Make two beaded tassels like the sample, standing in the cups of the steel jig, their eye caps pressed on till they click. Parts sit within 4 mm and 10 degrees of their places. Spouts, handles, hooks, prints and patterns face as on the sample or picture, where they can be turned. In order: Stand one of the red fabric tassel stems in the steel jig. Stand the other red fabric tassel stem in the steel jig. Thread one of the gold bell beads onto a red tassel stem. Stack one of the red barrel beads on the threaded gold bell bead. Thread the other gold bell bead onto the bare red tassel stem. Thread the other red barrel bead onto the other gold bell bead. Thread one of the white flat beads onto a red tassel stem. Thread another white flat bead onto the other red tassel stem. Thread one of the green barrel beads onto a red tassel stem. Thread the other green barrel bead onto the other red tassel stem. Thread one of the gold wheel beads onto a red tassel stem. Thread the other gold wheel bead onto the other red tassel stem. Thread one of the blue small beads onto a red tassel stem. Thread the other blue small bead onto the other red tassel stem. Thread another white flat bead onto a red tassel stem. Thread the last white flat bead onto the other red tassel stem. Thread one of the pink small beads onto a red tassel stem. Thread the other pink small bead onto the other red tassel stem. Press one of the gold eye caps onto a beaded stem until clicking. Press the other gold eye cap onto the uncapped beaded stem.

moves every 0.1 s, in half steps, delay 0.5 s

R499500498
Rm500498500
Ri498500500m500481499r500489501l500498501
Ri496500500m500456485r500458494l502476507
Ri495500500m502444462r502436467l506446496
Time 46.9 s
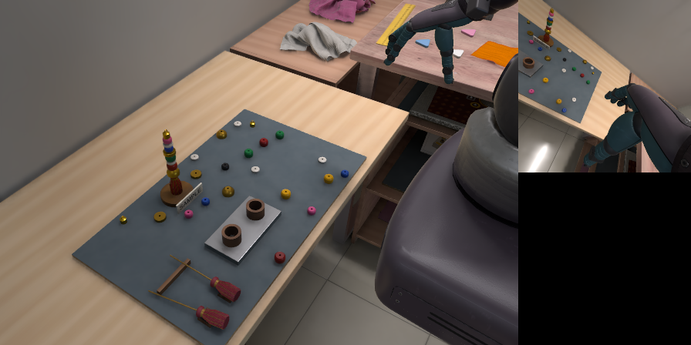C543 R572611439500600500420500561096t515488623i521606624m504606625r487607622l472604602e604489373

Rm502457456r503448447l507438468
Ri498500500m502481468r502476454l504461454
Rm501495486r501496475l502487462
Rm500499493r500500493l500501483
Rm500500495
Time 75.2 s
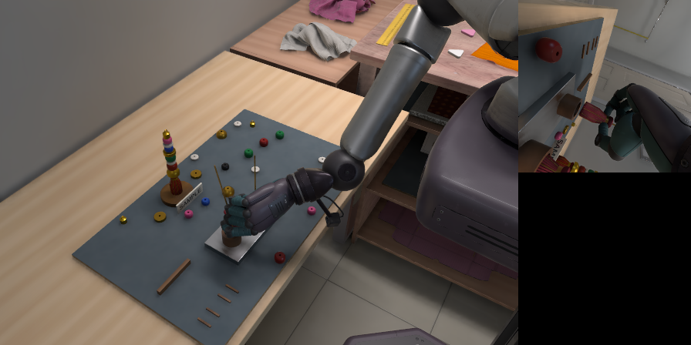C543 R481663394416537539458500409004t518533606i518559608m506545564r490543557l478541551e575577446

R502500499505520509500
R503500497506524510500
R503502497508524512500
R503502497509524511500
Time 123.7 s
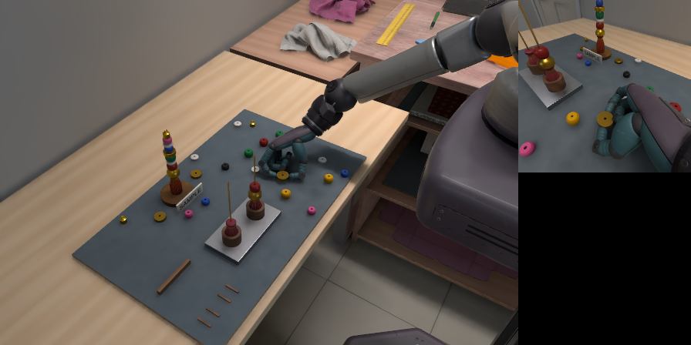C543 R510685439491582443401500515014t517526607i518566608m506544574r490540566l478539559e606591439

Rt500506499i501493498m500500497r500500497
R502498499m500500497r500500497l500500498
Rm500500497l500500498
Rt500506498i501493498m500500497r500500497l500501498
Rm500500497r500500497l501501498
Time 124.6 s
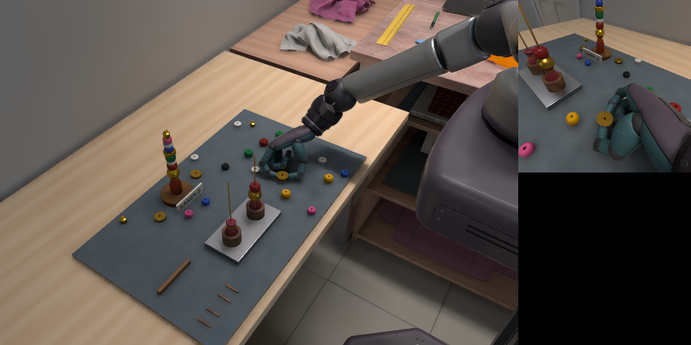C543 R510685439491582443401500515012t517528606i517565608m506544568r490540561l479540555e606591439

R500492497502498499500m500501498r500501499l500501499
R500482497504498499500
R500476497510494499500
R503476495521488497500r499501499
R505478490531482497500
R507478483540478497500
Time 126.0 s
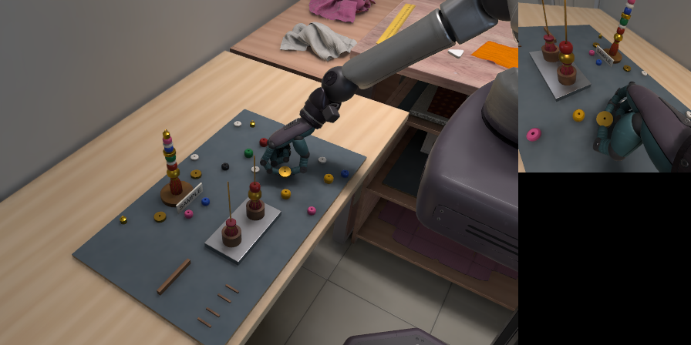C543 R512679437501596471400500497012t517528606i517565608m506545563r490542556l478542551e605572445

R505486445543476510500
R504486444543476513500
R503488445543476513500
R501490443544476515500
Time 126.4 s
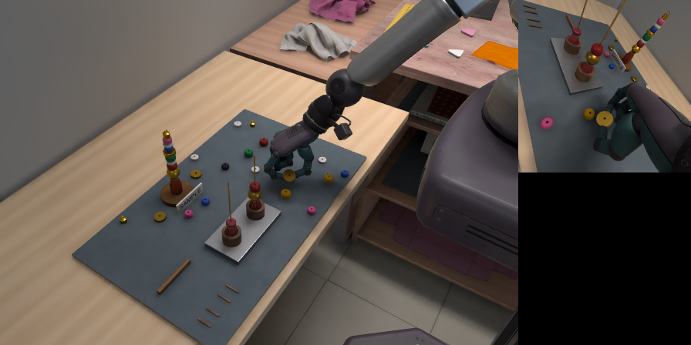C543 R514677432501600493401500485012t517528606i517565608m506545563r490542556l478542551e599561447

R497492442543476516500
R494494441543474519500e425534483
R493496440541474520500e437552485
R490496440541476520500e446564486
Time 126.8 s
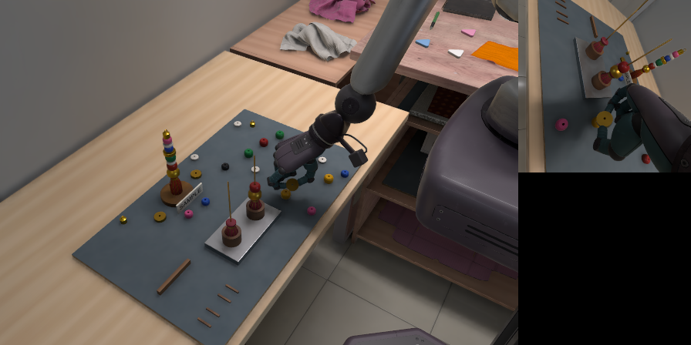C543 R514675422493598520405499469012t517528606i517565608m506545563r490542556l478542551e569543446

R489498441541476523500
R484500442539476524500
R483502443538476525500
R481502445536476527500
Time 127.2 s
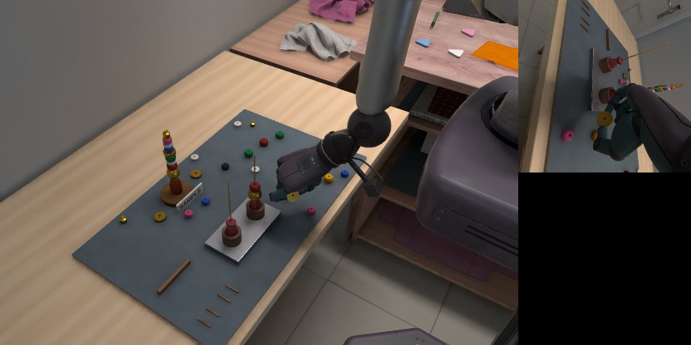C543 R513674414479589541410500456012t517528606i517565608m506545563r490542556l478542551e555547442

R481504448535476528500
R479506452535476531500
R479508455535474531500
R480510459533474532500e478580469
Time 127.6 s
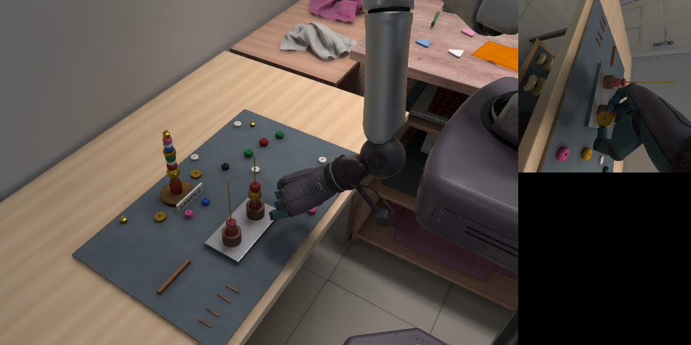C543 R510673405462574556418500443012t517528606i517565608m506545563r490542556l478542551e547559440

R481510463532474534500
R485512468529476533500
R488514474527476535500
R490516479527476535500
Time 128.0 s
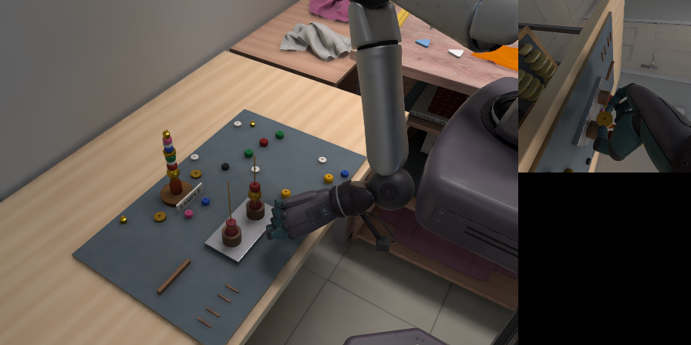C543 R506673397443554562426500432012t517528606i517565608m506545563r490542556l478542551e541573435

R494516487523478533500
R498512491517482525500
R499508496512488516500
hold
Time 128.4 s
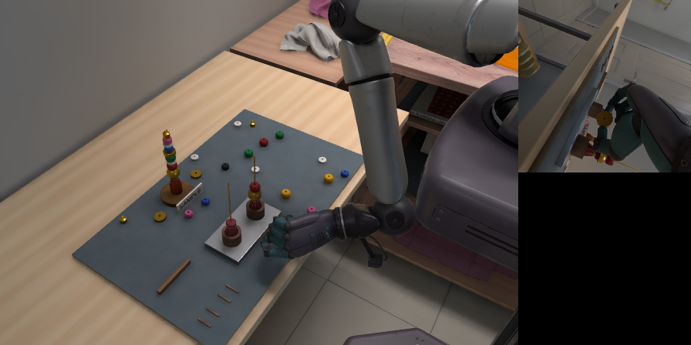C543 R502674391426531560437500422012t517528606i517565608m506545563r490542556l478542551e538585430

hold
hold
hold
hold
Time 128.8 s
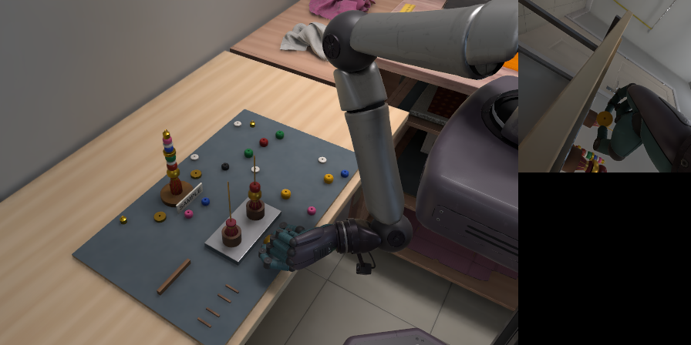C543 R500676388416510553447500416012t517528606i517565608m506545563r490542556l478542551e537593426

R503498500
R504498502
hold
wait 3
R502498499e503502503
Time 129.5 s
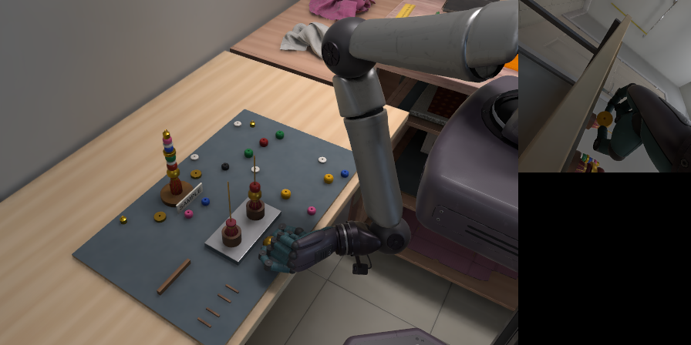C543 R500676388415507552448500415012t517528606i517565608m506545563r490542556l478542551e537593425

Re501504507
Re498506510
Re495506510
Re494508511
Re494508511
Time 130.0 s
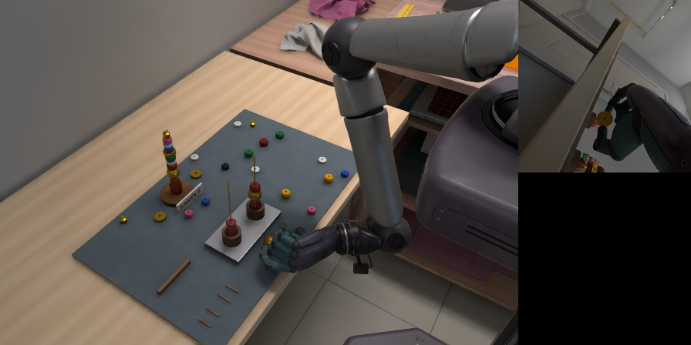C543 R500676388415507552448500415012t517528606i517565608m506545563r490542556l478542551e537593425

Re494510511
Re492508509
Re494508508
hold
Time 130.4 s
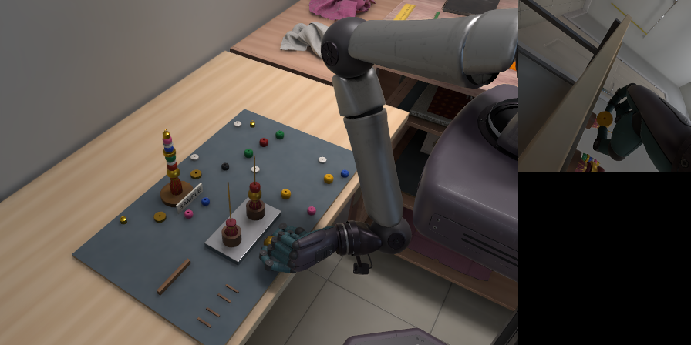C543 R500676388415507552448500415012t517528606i517565608m506545563r490542556l478542551e536594427

R503500500e498506504
R503500500e498502501
hold
hold
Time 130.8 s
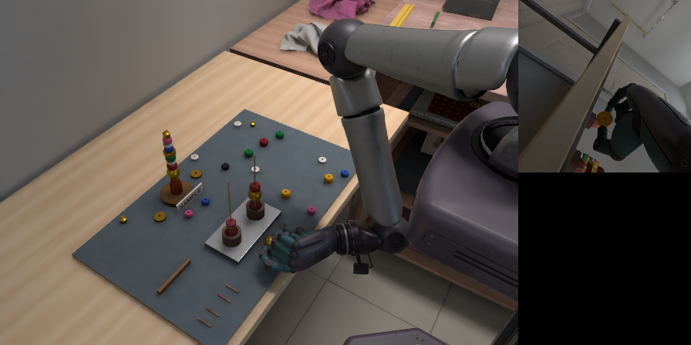C543 R500676388415507552448500415012t517528606i517565608m506545563r490542556l478542551e535596429

hold
hold
R502508499504500507500e511520501
R503516497508500512500e523538502
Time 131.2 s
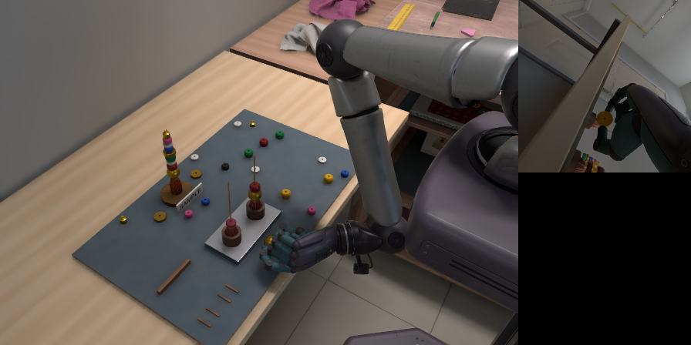C543 R500676388415507552448500415012t517528606i517565608m506545563r490542556l478542551e535596429

R505522496509500516500e531550502
R506524498507500515500e534550502
R505522496506500510500e532540504
R505518496e531530505
R503512497503500503500e528520508
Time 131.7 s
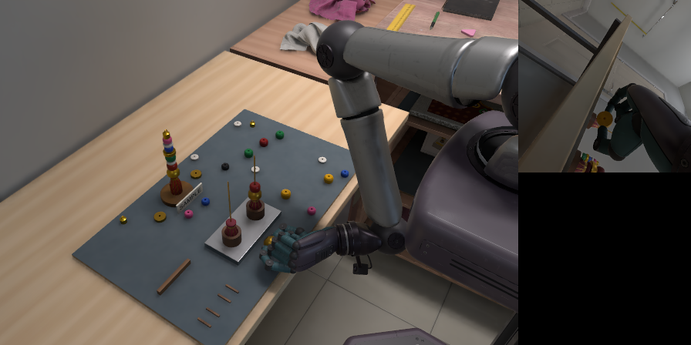C543 R500677388415504552448500415012t517528606i517565608m506545563r490542556l478542551e536599429

R504508499e526514509
R503504500e519508507
hold
hold
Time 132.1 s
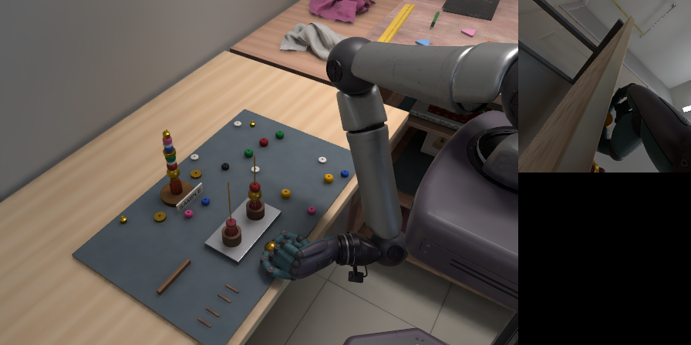C543 R501680388415496552448500415012t517528606i517565608m506545563r490542556l478542551e542606430

hold
Rt500504498i501494497r500501500
Rt500501499i500498499
Rt500499500i500501500r500499500
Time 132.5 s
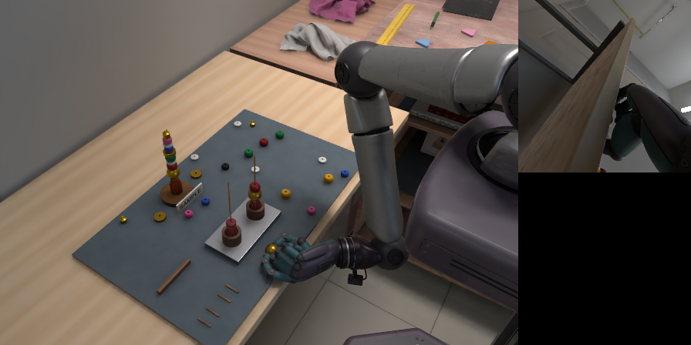C543 R501681388415495552448500415012t517528606i517565608m506545563r490542556l478542551e545607431

Rt500496501i500503500r500499500
Rt500494500i500504500
Rt500492501i499508499m500499505r500500503l501498502
Rt500495500i499506500m500498507r500499504l500499503
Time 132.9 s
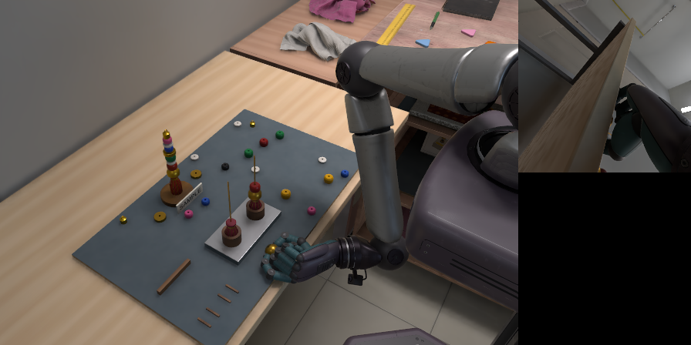C543 R501681388415495552448500415013t517528606i517565608m506545563r490543556l478542551e545607431

Rt500498500i499503500m500498508r500499508l500499504
Rt500501499m500500506r500499506l500499503
Rm500501505l501497504
Rr500500502l501498503
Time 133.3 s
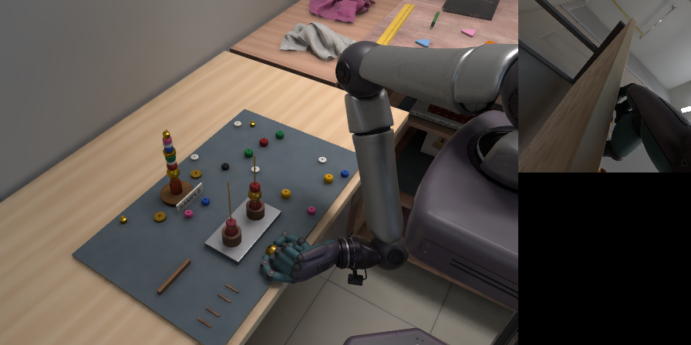C543 R501681388415495552448500415019t517523607i517569608m506545563r490542556l478542551e545607431

Rr500500502l501499503
hold
hold
R502490499
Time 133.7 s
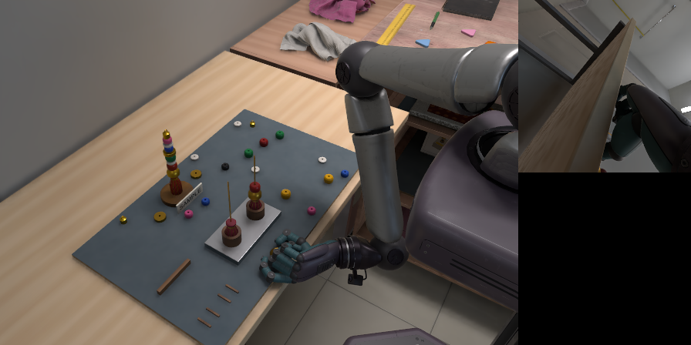C543 R501681388415495552448500415023t517520607i516573608m506543572r490540564l478540556e545607431

R502480499497502497500
R502480499492504488500
R500484500486506478500
R501490502480506467500
R503492500474508461500
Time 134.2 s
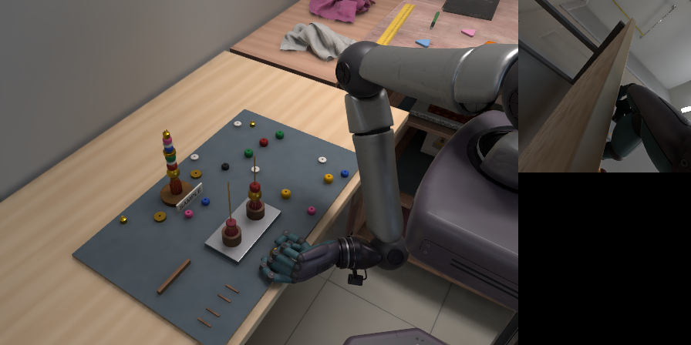C543 R501681388415495552448500415023t517521606i516573608m506544574r490540566l479539559e545607431

R503492500473508460500
R503492500470510460500
R503494500470510460500
R504494499470510460500
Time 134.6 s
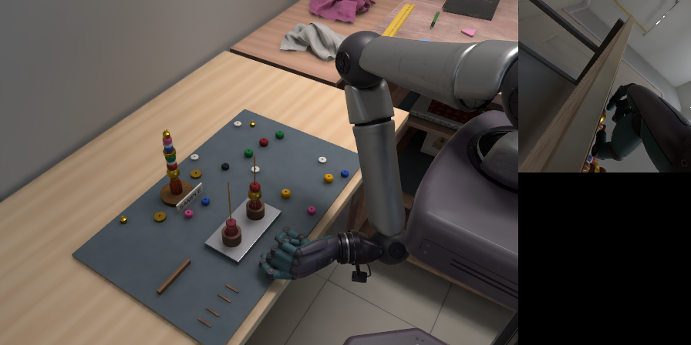C543 R501679388416508554445500416023t517521606i516573608m506544574r490540566l479539559e544601434

R506494500469510461500
R506494500469508461500e505418509
R504494502469508461500
R504494502467510462500
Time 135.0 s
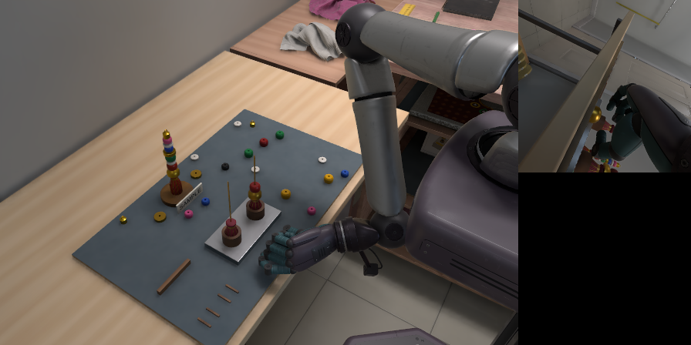C543 R502679388424535555441500419023t517521606i516573608m506544574r490540566l479539559e544589437

R504496502467510462500
R504496502467510462500
R504496499467508462500
R504496499466508463500
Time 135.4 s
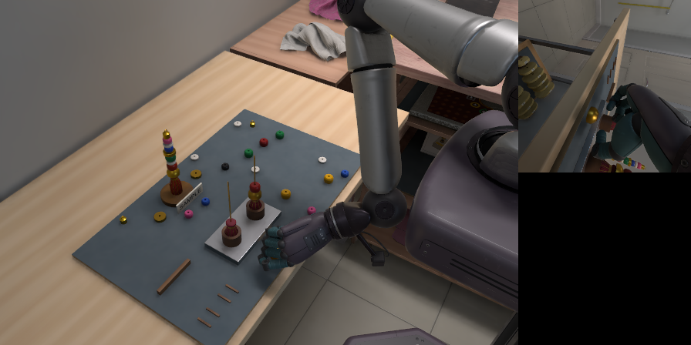C543 R502679388436557551438500422023t517521606i516573608m506544574r490540566l479539559e543579438

R504496502466510463500e528444502
R504498502464510465500
R504498502464510465500
R504500502464510465500
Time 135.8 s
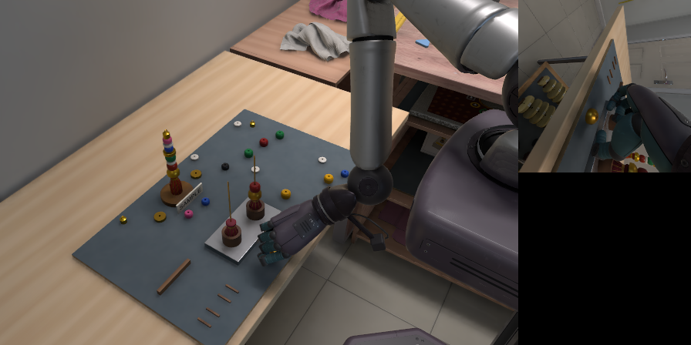C543 R504680388454578542433500425023t517521606i516573608m506544574r490540566l479539559e544565438

R503500503464508465500
R501502502464508468500
R501502502471506475500
R501502502479506481500
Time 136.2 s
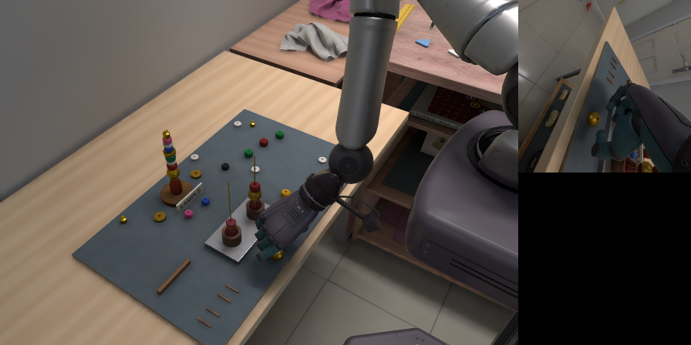C543 R505680387473593526430500429023t517521606i516573608m506544574r490540566l479539559e547556438

hold
R502500499495502494500
hold
hold
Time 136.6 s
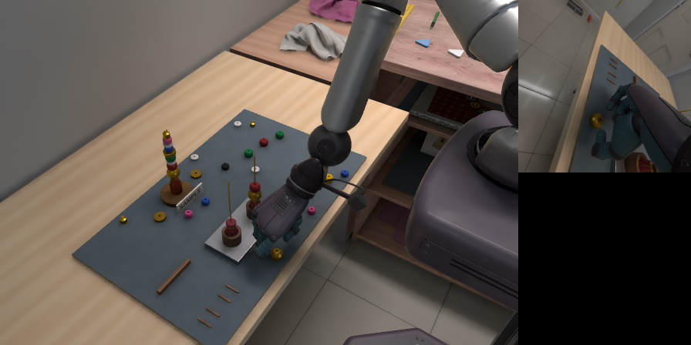C543 R506681387495600506426500433023t517521606i516573608m506544574r490540566l479539559e559556443

hold
R500510497
R498522494i500499500
R498530494t500503500i500497499m500500499r500500499l500501500
